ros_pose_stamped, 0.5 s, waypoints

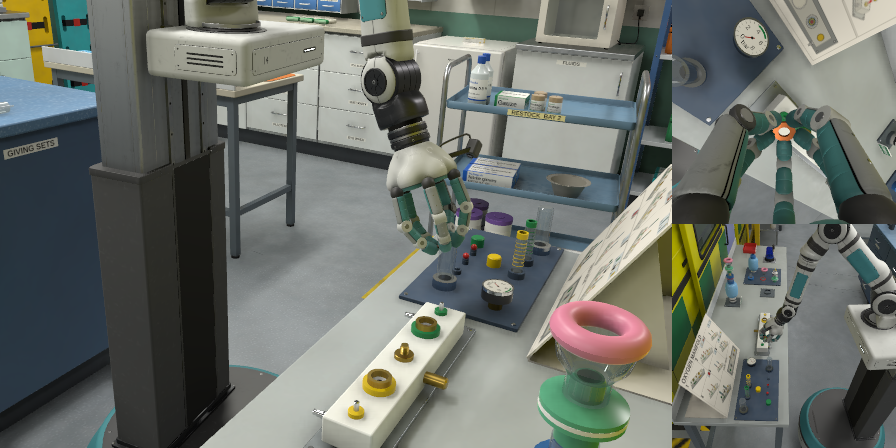R 533 -173 131, 44 -16 -88, -20 -98 7, 21, tips 0 -18 146, 17 -6 146, 11 15 146, -11 15 146, -17 -5 146. Base. Camera 720 -1065 515, -35 86 -38, 92 39 4
pose: {position: {x: 0.5333, y: -0.1725, z: 0.1311}, orientation: {x: 0.966, y: -0.091, z: 0.233, w: 0.059}}
gripper: {position: 0.0206}
thumb: {thumb_x: 0.0000, thumb_y: -0.0177, thumb_z: 0.1465}
index: {index_x: 0.0167, index_y: -0.0059, index_z: 0.1465}
middle: {middle_x: 0.0107, middle_y: 0.0155, middle_z: 0.1464}
ring: {ring_x: -0.0107, ring_y: 0.0150, ring_z: 0.1465}
little: {little_x: -0.0174, little_y: -0.0054, little_z: 0.1459}
base: {forward: 0.0000, left: 0.0000, turn_left: 0.000}

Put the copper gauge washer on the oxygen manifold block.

pose: {position: {x: 0.5358, y: -0.3086, z: 0.0998}, orientation: {x: 0.993, y: -0.094, z: 0.064, w: 0.032}}
gripper: {position: 0.0056}
thumb: {thumb_x: 0.0000, thumb_y: -0.0122, thumb_z: 0.1434}
index: {index_x: 0.0094, index_y: -0.0029, index_z: 0.1428}
middle: {middle_x: 0.0060, middle_y: 0.0100, middle_z: 0.1432}
ring: {ring_x: -0.0053, ring_y: 0.0087, ring_z: 0.1427}
little: {little_x: -0.0099, little_y: -0.0037, little_z: 0.1423}
